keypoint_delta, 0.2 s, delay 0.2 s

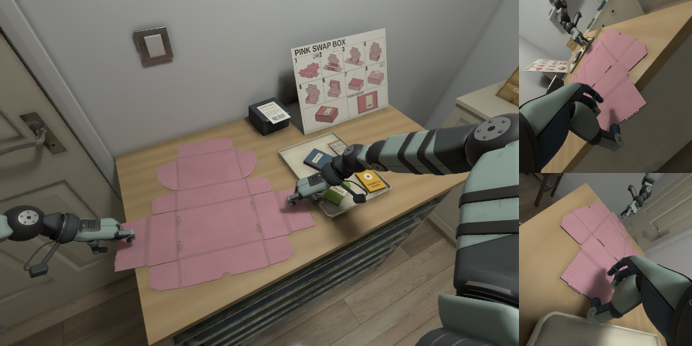R 127 610 410, -9 100 -1, -99 -9 -10, 32, tips 13 9 91, 13 70 91, 5 37 62, -8 34 55. L -357 611 286, 8 100 3, -92 8 -38, 31, tips 13 -10 91, 13 -70 91, 5 -37 62, -8 -34 56. Base. Head -14 49. Camera 635, 0 75 66, 100 0 0

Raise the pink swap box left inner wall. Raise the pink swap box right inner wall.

R500503503495499496504500507t500501500i500500500m500500500r500500500 L501503502495500497503500501t500500500i500500500m500500500r500500499 B500500500 E500500
